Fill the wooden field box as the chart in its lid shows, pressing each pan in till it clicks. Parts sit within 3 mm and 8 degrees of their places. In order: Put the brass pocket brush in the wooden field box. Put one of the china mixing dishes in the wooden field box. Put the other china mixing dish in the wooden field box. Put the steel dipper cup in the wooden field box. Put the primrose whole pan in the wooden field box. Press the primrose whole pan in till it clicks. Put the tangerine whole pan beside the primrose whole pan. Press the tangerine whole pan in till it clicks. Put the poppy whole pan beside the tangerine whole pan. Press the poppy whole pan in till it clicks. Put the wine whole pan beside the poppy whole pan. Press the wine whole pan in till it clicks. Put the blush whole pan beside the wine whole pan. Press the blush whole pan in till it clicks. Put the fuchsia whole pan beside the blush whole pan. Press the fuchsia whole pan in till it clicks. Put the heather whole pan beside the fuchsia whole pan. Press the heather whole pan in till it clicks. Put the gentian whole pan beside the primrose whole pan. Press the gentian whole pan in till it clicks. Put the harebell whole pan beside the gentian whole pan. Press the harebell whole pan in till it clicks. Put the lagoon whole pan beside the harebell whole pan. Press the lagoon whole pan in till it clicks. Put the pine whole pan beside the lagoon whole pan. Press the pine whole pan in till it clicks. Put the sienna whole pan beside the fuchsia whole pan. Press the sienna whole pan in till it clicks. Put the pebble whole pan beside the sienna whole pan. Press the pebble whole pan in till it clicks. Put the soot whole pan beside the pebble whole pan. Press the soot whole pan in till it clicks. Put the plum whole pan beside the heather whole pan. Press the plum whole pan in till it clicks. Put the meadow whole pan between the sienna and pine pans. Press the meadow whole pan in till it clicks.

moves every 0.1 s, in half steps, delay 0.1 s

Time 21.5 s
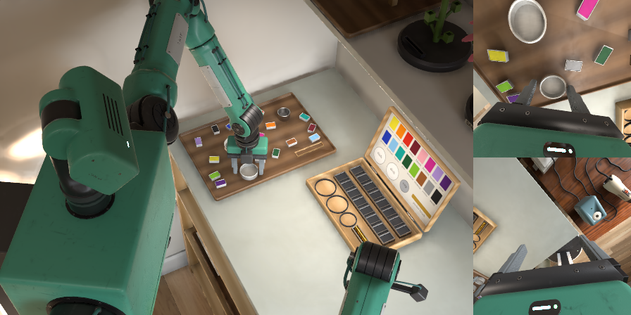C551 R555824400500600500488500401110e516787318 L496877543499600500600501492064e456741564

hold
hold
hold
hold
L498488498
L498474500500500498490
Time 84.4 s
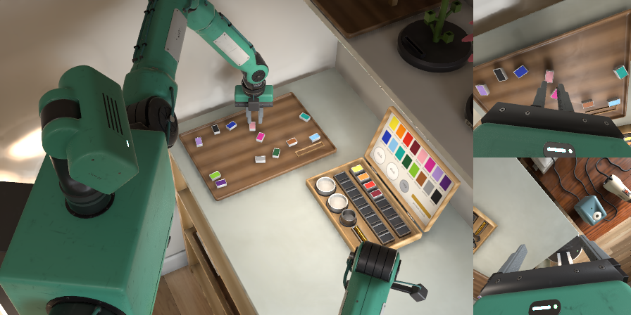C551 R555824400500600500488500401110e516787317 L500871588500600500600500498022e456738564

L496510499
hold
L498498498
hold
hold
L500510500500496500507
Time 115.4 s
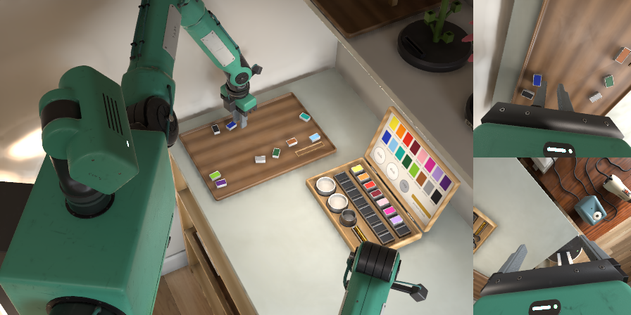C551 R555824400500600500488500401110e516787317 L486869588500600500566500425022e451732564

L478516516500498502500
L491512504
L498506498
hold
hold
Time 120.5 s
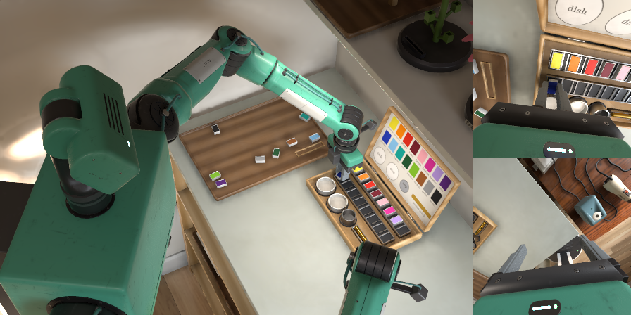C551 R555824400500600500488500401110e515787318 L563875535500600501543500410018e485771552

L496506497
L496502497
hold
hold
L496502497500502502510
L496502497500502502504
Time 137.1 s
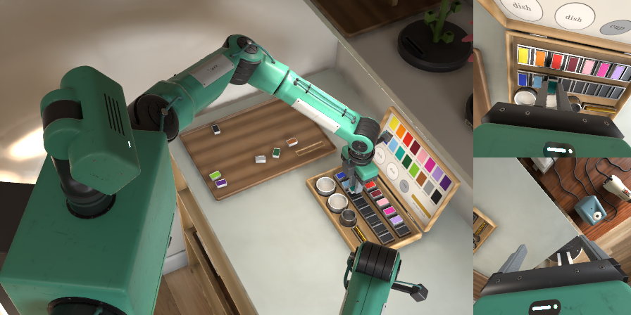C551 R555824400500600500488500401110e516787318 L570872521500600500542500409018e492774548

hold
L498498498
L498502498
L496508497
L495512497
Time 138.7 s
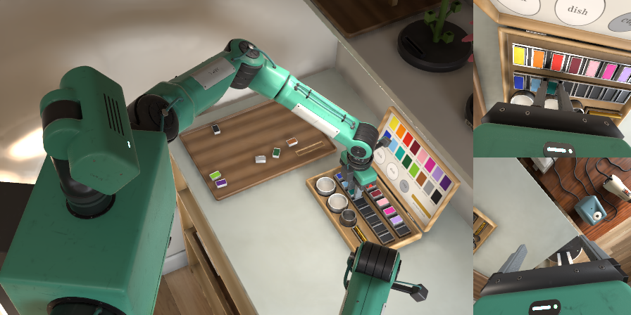C551 R555824400500600500488500401110e516787318 L570876521500600500542500409022e493776546

L498484498
L502482492
L506488481
L507498477
L503504484
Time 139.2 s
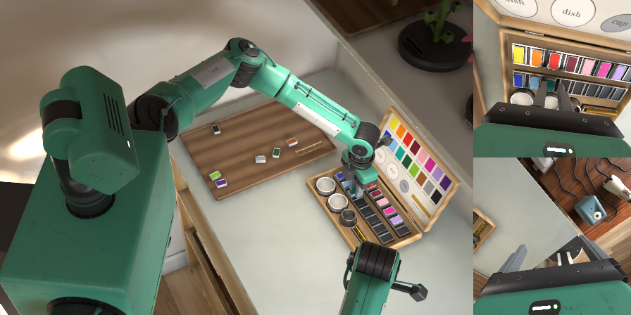C551 R555824400500600500488500401110e516787318 L571874518500600500542500409022e494776546

L499518494
L496540497
L496550499e514522481
L496550499
hold
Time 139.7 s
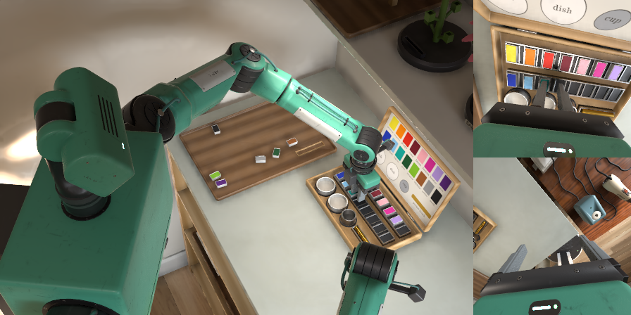C551 R554823400500600501488501401110e516787318 L572875517500600502543501410023e496777544

hold
hold
L496512499
L494480501494498499500
L481464510495492497500
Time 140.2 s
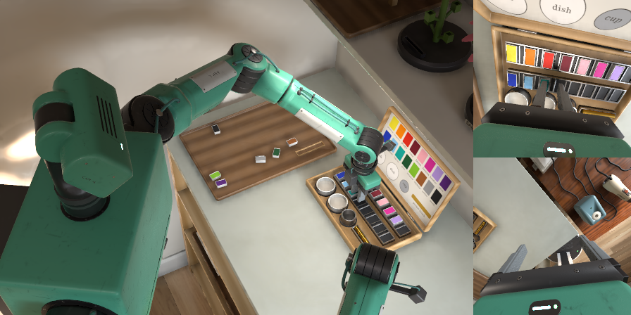C551 R555825400500600500488500401110e516787318 L572875517498600502542503409022e495776545

L462460525497486495500
L436474540498476498500
L421488553500466500500
L417498564500460500500
L413502572498458500500
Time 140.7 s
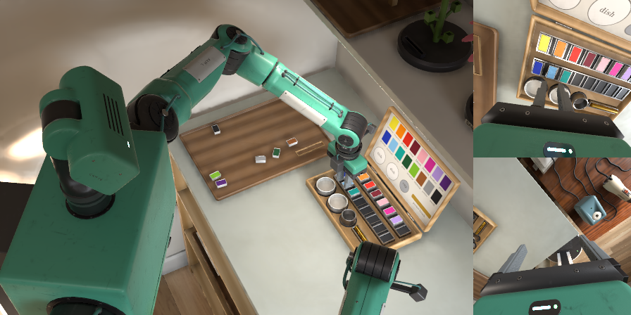C551 R555824400500600500488500401110e516787317 L558869528500600501561501421022e480766556

L411500575498456500500
L407498573500456502500
L406498570500456502500
L408500571500458500500
L414500568500460500500
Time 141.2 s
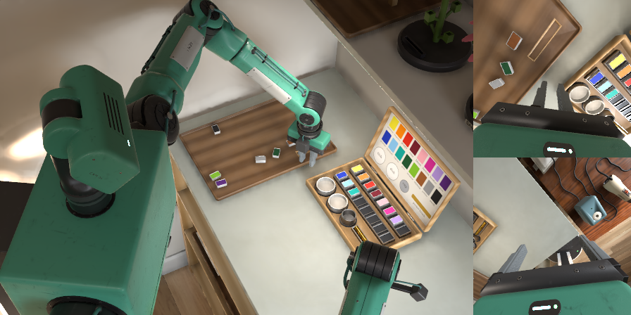C551 R555824400500600500488500401110e516787317 L533869548500600500588500452022e464750563

L427500558500466500500
L444506543500474502500
L461514529500482502500
L479516514500490500500
L493512503
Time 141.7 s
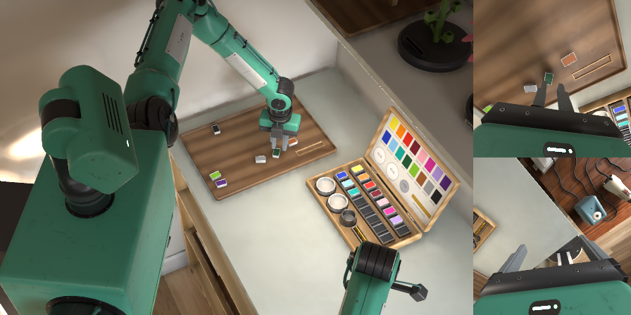C551 R555824400500600500488500401110e516787317 L518871561500600500597500476022e460744564

hold
L498500498
hold
hold
L496508499500502500507
L494520499
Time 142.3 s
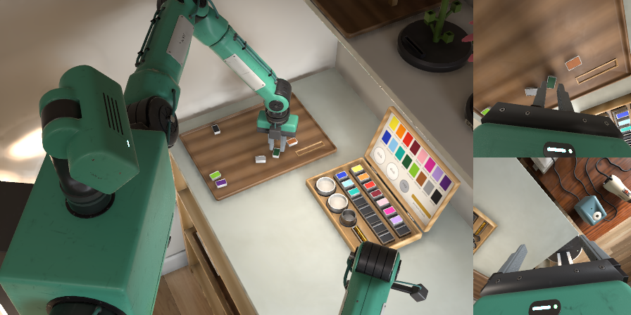C551 R555824400500600500488500401110e516787317 L518873561500600500597500477022e461745564

L494522499500502500500
L496518499
L496510499
hold
hold
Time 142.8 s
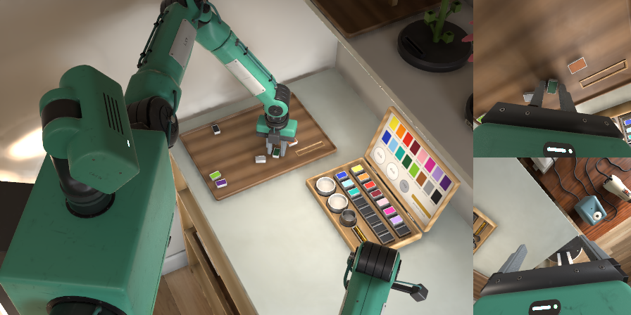C551 R555824400500600500488500401110e516787317 L517878561500600500597500475029e462748563

hold
L498498498500500500471
hold
hold
hold
L498488500
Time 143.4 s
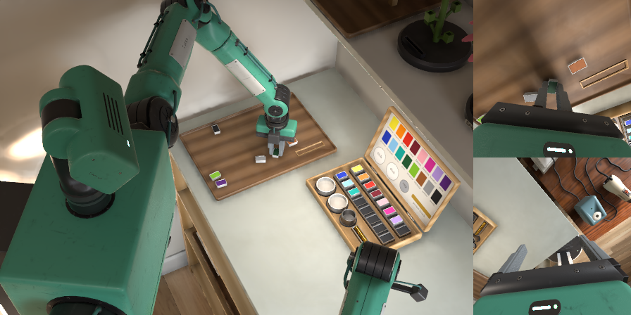C551 R555824400500600500488500401110e516787317 L517878561499600500597500475018e462748563

L498474500
L506460491500504498500
L521454476500510500500
L543462460502520500500
L563480442500530500500
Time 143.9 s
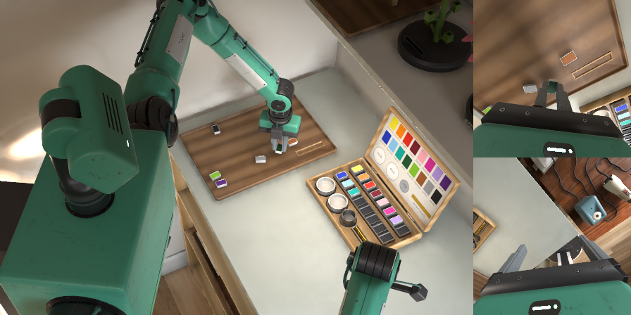C551 R555824400500600500488500401110e515787317 L522869557500600500595500467018e461745564

L578494429500536500500
L590498421500540500500
L592498419500542498500e562560478
L591496417500544498500e569560472
L593494417500544498500
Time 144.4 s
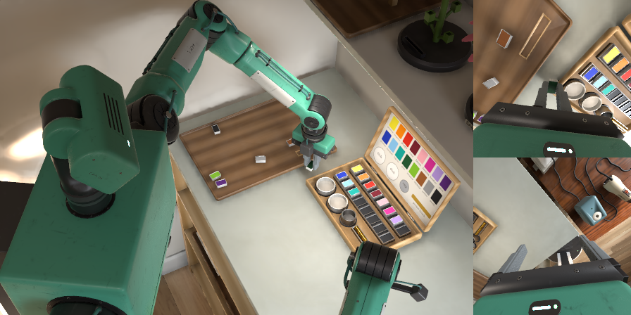C551 R555824400500600500488500401110e516787318 L547869536500600500576500435018e474760559

L591498417502542498500
L588496420500540498500
L581496425500538498500
L566500440500530498500
L546508456500522500500
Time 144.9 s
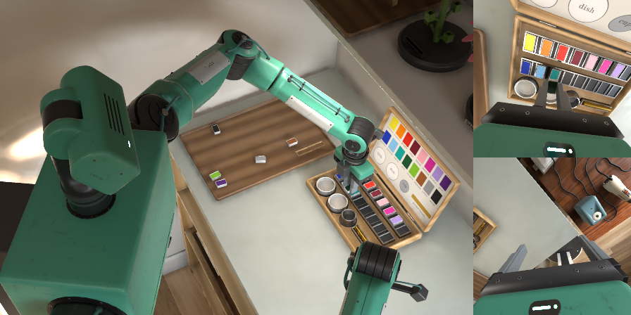C551 R555824400500600500488500401110e516787318 L570869516500600500548500412018e492773548

L526512475500514500500
L506512489
L498508498
hold
hold
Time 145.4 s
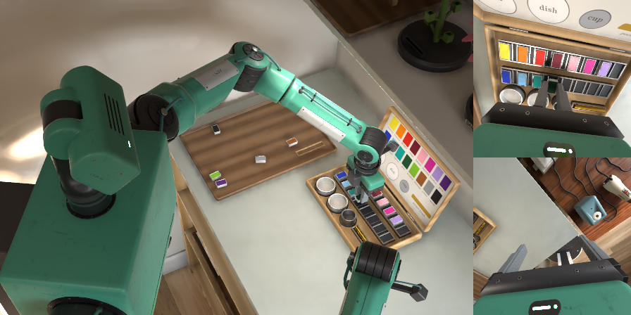C551 R555824400500600500488500401110e516787318 L573872513500600500542500409018e495777544

hold
L496506497
L496514497
L496514497
L496510499
L498508500
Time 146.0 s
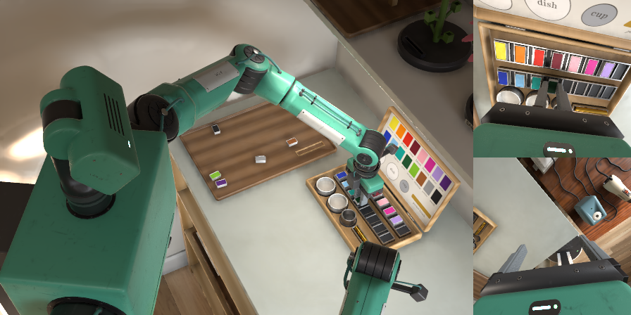C551 R555824400500600500488500401110e516787318 L573875513500600500542500409018e496778543

L498504498
L498504498
hold
hold
L496504499500500500510
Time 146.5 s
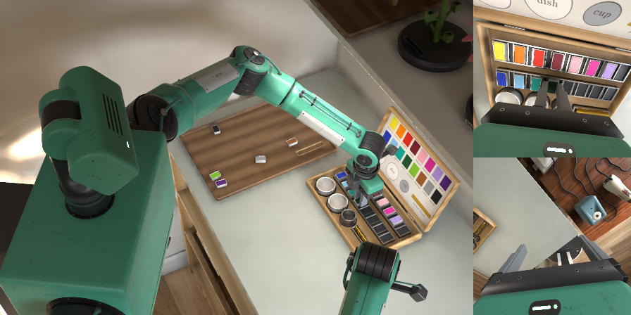C551 R555824400500600500488500401110e516787318 L573876513500600500542500409018e496779543

L496504499500500500504
hold
hold
L498494498
L498484498
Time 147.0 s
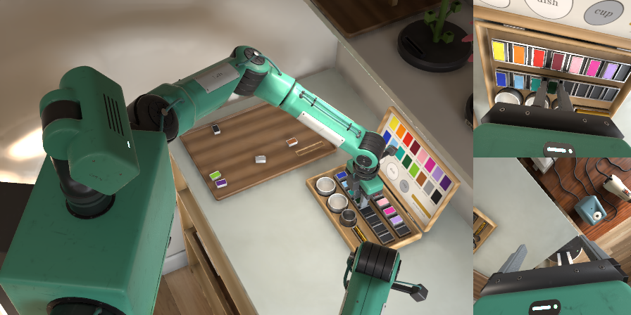C551 R555824400500600500488500401110e516787318 L573876513500600500542500409022e496779543

L502480490e506490499
L508486479
L509496477
L508502479
L505518487
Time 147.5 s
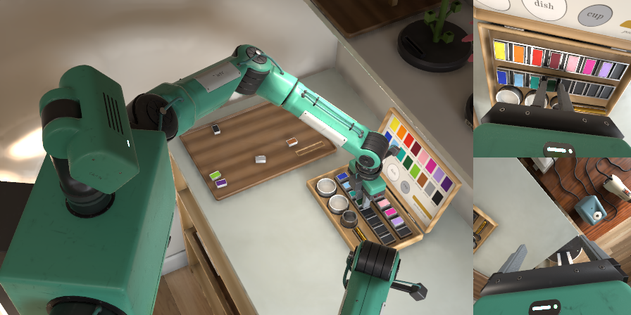C551 R555824401500600500488500401110e516787318 L574875511499600501543501410024e498778542

L503540486498500498500
L503544486
hold
L500540490
hold
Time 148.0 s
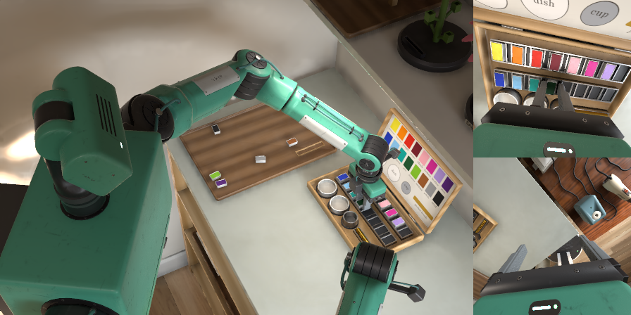C551 R554824400500600500488500401110e516787318 L574876511500600501543501410024e499780541

hold
hold
L499518494
L496496499
L498482500
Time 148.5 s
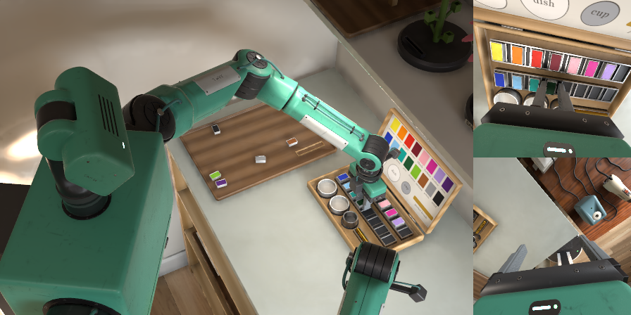C551 R555824400500600500487500401110e516787318 L574876511499600501543501410023e498779541

L499470496
L502474482
L503490474
L504500480
hold
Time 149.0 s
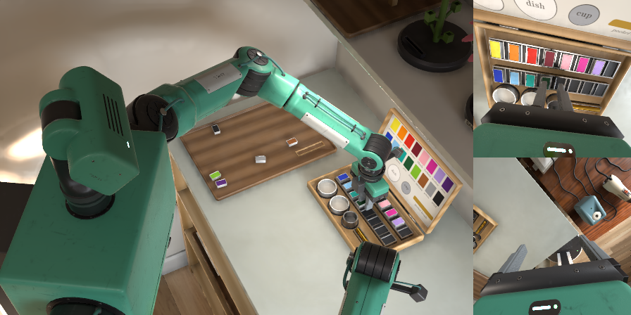C551 R555824400500600500487500401110e516787317 L576873507500600500543500409022e498779541

hold
hold
hold
hold
hold
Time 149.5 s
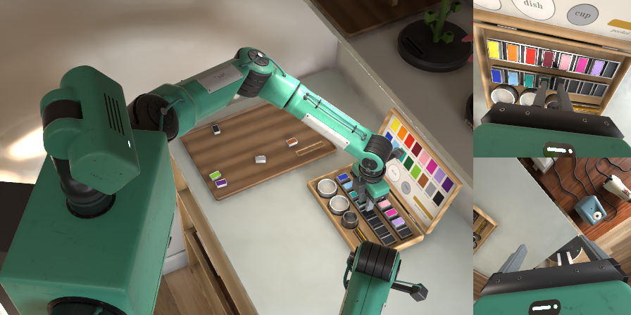C551 R555824400500600500488500401110e516787318 L576873508500600500543500410022e498779542

hold
hold
L498504500
L498514502500498500500
L498532500
L496546497e514520481
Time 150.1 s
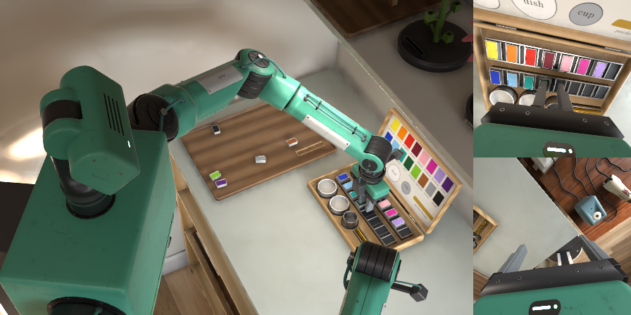C551 R555824400500600500488500401110e516787318 L576875508500600500544500410023e499780541

L496550497
hold
L496550499
hold
L496544499
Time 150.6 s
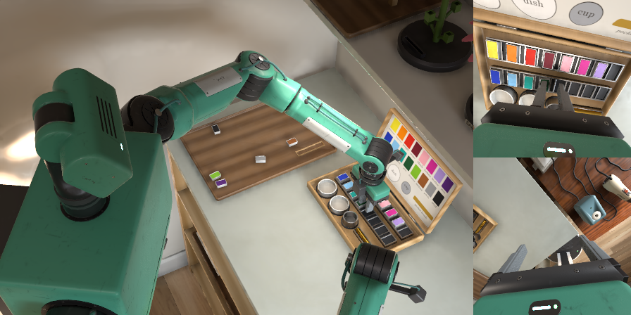C551 R554824400500600500488500401110e516787318 L576875508499600502544503410023e501780539

L496512499
L493480503
L485464515
L468460534
L445474558
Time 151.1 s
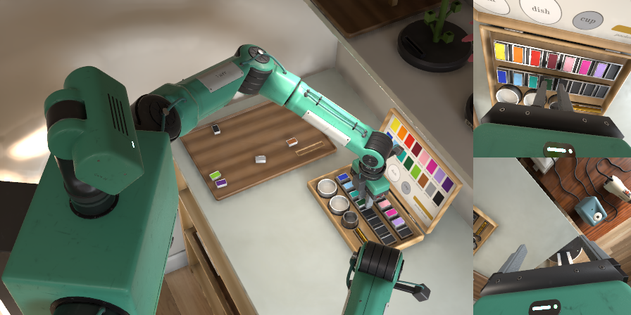C551 R556824401499600500488500401110e516787318 L574870512499600501543501410022e495775545

L432490580
L429498597
L425502603500498500500
L421500606
L421498604
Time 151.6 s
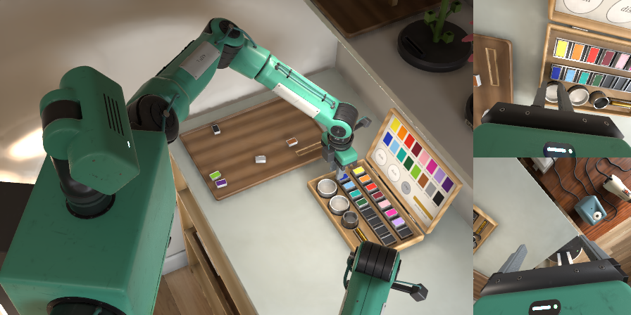C551 R555824401500600500488500401110e516787318 L554869538500600500544500410022e477764557

L421498604
L421498604500498500500
L427500595
L436502583
L450508563
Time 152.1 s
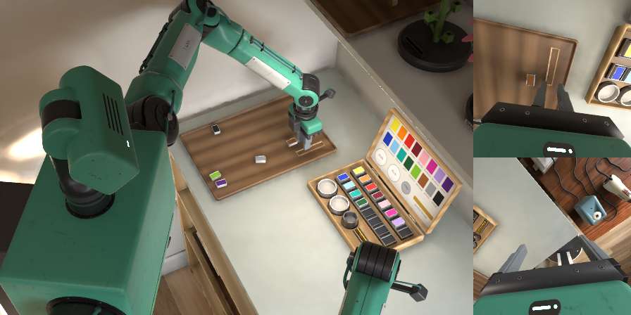C551 R555824400500600500488500401110e516787317 L534869565500600500545500411022e465751562

L467512542
L482514519
L493512505
hold
hold
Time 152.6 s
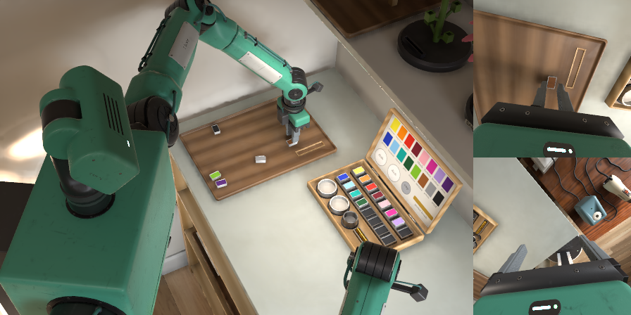C551 R555824400500600500488500401110e516787317 L529873571500600500545500411022e464751563

hold
L494510499500498500507
L492522498
L494524499
L498518500
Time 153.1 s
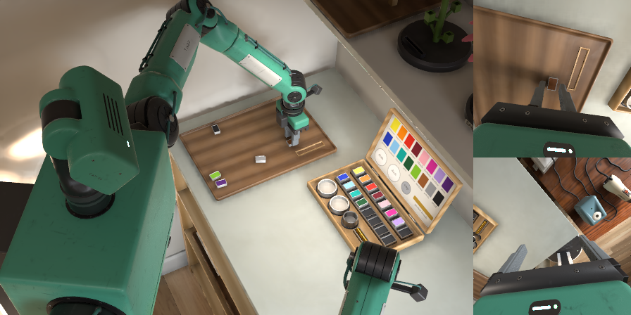C551 R555824400500600500488500401110e516787317 L529877571500600500546500411029e465754562

L498508500
hold
hold
L498496498500500500471
L498498498
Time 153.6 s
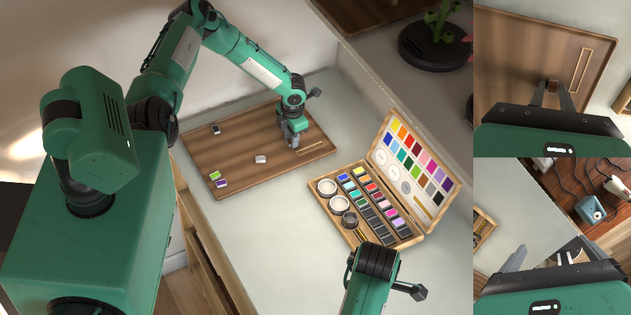C551 R555824400500600500488500401110e516787317 L529878571500600500546500411019e466755562

L498498498
hold
L498496498
L498482498
L499468496
L510456482
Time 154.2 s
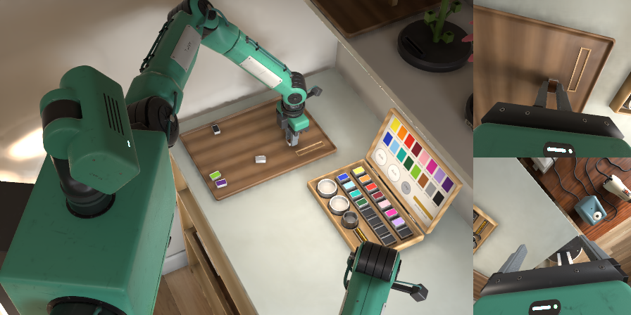C551 R555824400500600500488500401110e516787317 L529875571500600500546500411018e465752562

L524456462
L540470435500502500500
L556488416
L566498401e548544484
L571496394
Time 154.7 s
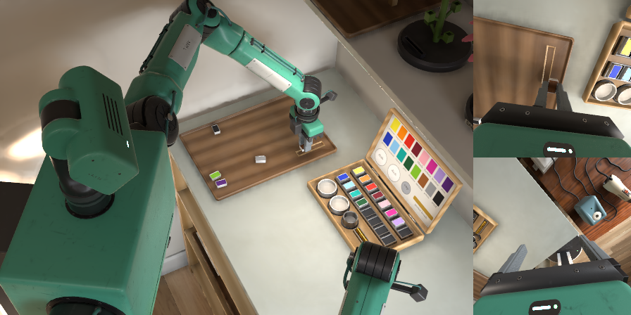C551 R555824400500600500488500401110e516787317 L541869553500600500545500411018e469756561

L574494391
L570496390500502500500
L572496392
L571498394
L572498392
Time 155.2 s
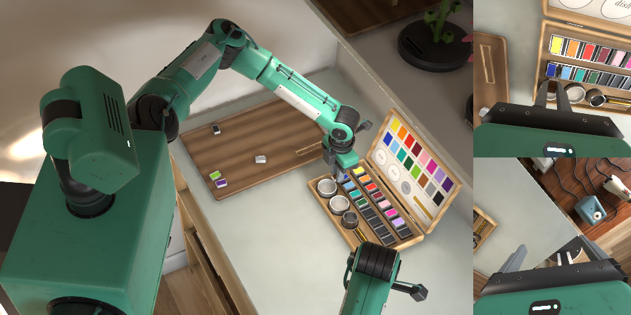C551 R555824400500600500488500401110e516787318 L562869524499600500544500410018e486769552

L572496392500502498500
L566496399
L557498412e567530443
L543504433
L525510456
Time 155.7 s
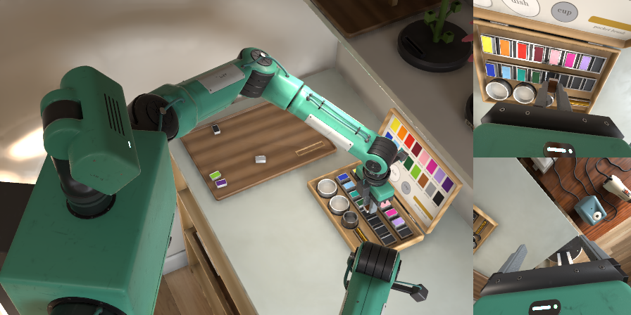C551 R555824400500600500488500401110e516787318 L580870499500600500543500410018e503779538

L511512478
L504510493
hold
L496500499
hold
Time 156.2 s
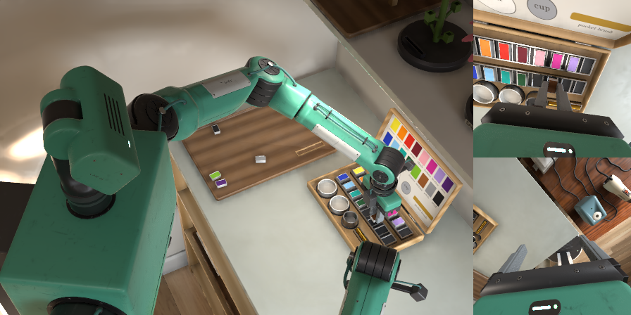C551 R555824400500600500488500401110e516787318 L581873497500600500543500410018e505781536

hold
L495506497
L493512496
L495512497
L496510497
L498508498
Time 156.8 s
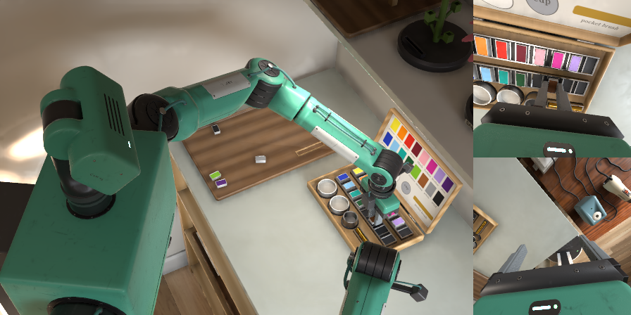C551 R555824400500600500488500401110e516787318 L581875496500600500543500410018e505782535

L498506498
hold
hold
hold
L498504500500500500510
L498504500500500500504
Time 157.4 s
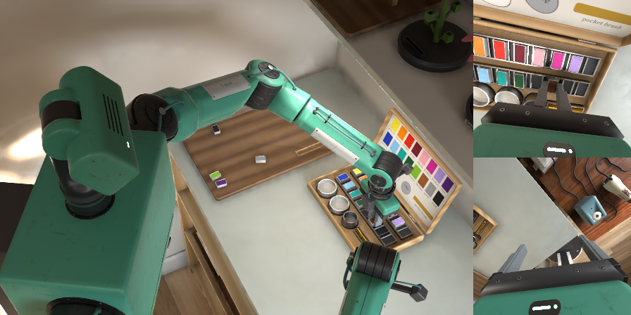C551 R555824400500600500488500401110e516787318 L581876496500600500543500410018e505783535

hold
hold
L496492497
L499478496
L497474505
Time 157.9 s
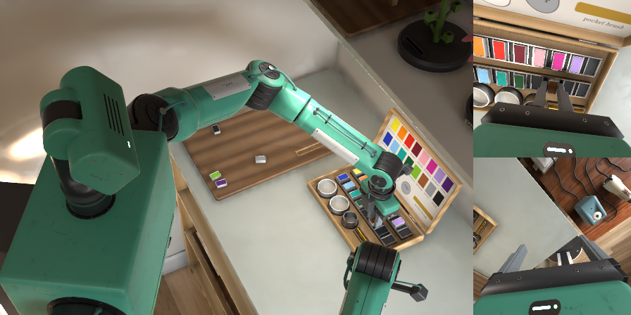C551 R555824400500600500488500401110e516787318 L580876496500600500543500410022e505782535

L492486521
L489500524
L493508513
L497520504
L498540498
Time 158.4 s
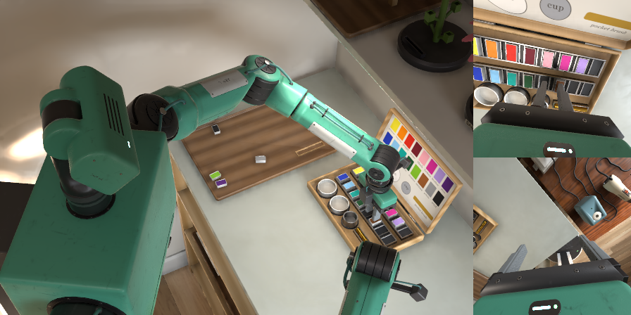C551 R555824400500600500488500401110e516787318 L580875500500600500543500410022e503782537

L496550497
L496550499
L496550499
hold
hold
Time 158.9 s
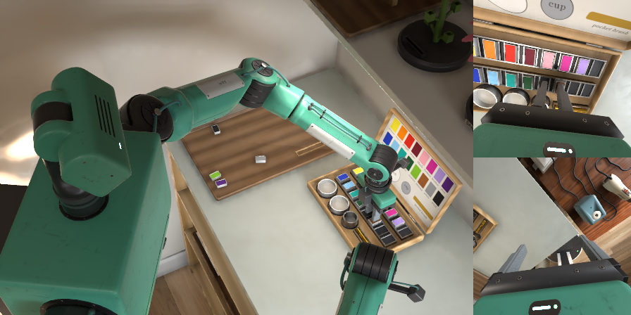C551 R554824400500600500488500401110e516787318 L579875500502600498543498410021e503782536

L496514499
L494480501505502503500
L480464510504504503500e489472522
L456460525502506498500
L427472544502510498500
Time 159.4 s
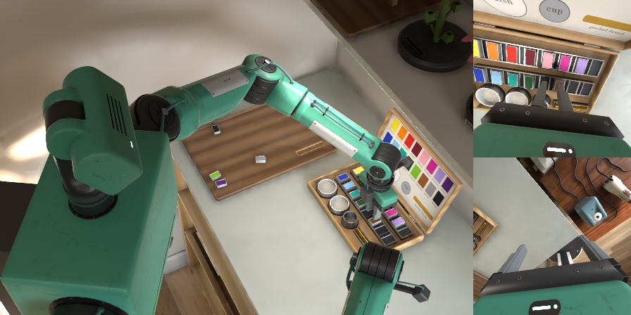C551 R556825400499600500487500401110e516787318 L578871502500600499542500409022e499778542

L410488561502514500500
L401498571500516500500
L398502577500518500500
L396502578500518500500
L392500577500518500500
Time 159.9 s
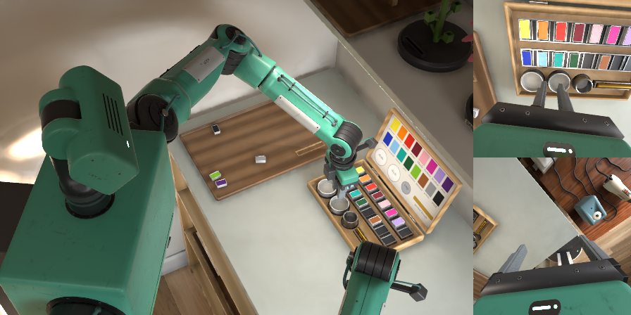C551 R555824401500600500488500401110e516787318 L552869520500600500528500404022e478765557

L390498577500518502500
L392498576500516502500
L392498577500516500500
L394500576500518500500
L401500571500516500500
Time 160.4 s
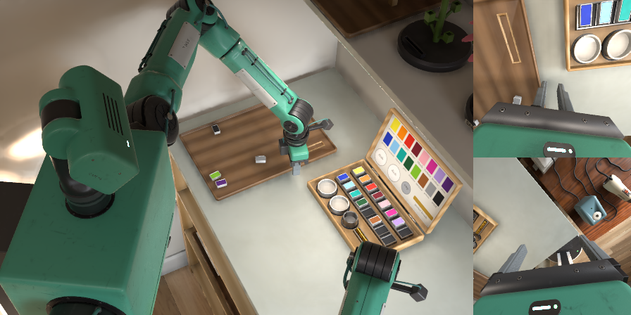C551 R555824400500600500488500401110e516787317 L523869542500600500512500401022e461745564

L413500564500514500500
L433506547500510500500
L455514531502508500500
L477516514
L491512502
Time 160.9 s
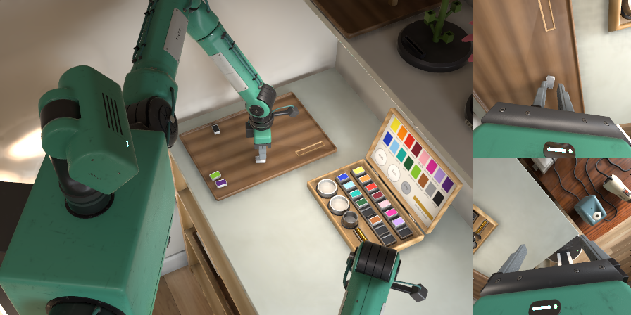C551 R555824400500600500488500401110e516787317 L505871556500600501501501400022e457738564

L498506498
hold
hold
hold
L498510498500500500507
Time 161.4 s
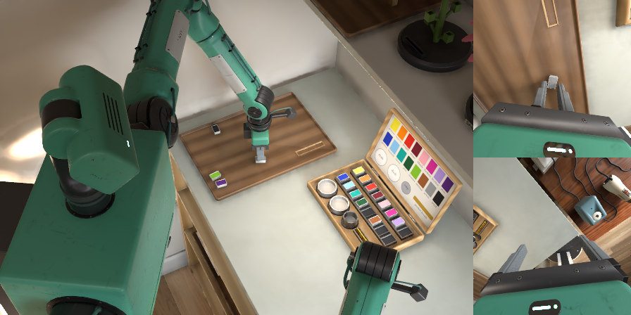C551 R555824400500600500488500401110e516787318 L505873556500600501501501400022e457738564

L500520498500502500500
L500522498
L498518498
L498510498
hold
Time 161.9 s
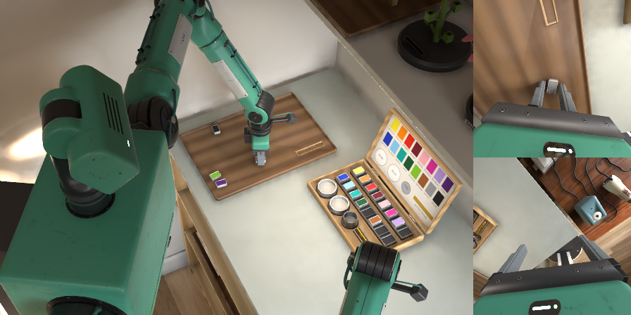C551 R555824400500600500488500401110e516787318 L505878556500600500500500400029e459743564

hold
L498496498500500500471
hold
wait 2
L498496498
L498484498
